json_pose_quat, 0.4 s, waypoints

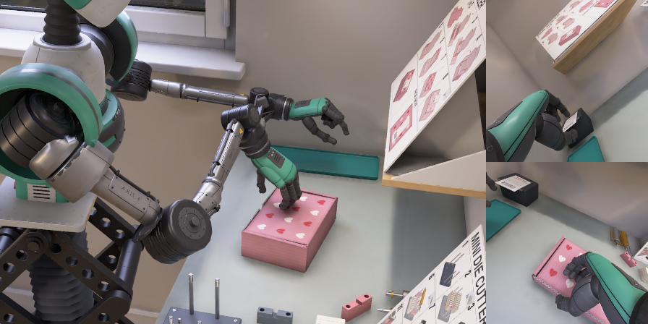R 435 136 885, -11 29 -95, 94 -27 -20, 41, tips 15 19 124, 21 75 126, 4 75 125, -13 73 121, -28 77 109. L 599 365 920, 73 -14 -67, -63 23 -74, 16, tips 15 -25 125, 16 -68 126, 6 -43 74, -10 -40 66, -22 -39 60. Base. Camera 369 -1211 1704, -1 88 -48, 100 2 2
{"right": {"position": [0.435, 0.136, 0.885], "rotation": [0.151, -0.797, -0.583, -0.039], "gripper": 0.041, "thumb": [0.015, 0.019, 0.124], "index": [0.021, 0.075, 0.126], "middle": [0.004, 0.075, 0.125], "ring": [-0.013, 0.073, 0.121], "little": [-0.028, 0.077, 0.109]}, "left": {"position": [0.599, 0.365, 0.920], "rotation": [0.275, -0.541, 0.735, -0.301], "gripper": 0.016, "thumb": [0.015, -0.025, 0.125], "index": [0.016, -0.068, 0.126], "middle": [0.006, -0.043, 0.074], "ring": [-0.010, -0.040, 0.066], "little": [-0.022, -0.039, 0.060]}, "base": [0.000, 0.000, 0.000]}

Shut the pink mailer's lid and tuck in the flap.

{"right": {"position": [0.435, 0.136, 0.882], "rotation": [0.150, -0.799, -0.581, -0.039], "thumb": [0.015, 0.018, 0.124], "middle": [0.004, 0.074, 0.125], "ring": [-0.013, 0.076, 0.122], "little": [-0.028, 0.078, 0.109]}, "left": {"position": [0.625, 0.422, 0.908], "rotation": [0.368, -0.593, 0.607, -0.380], "index": [0.015, -0.068, 0.126], "middle": [0.006, -0.044, 0.074], "ring": [-0.010, -0.040, 0.067], "little": [-0.021, -0.039, 0.059]}}
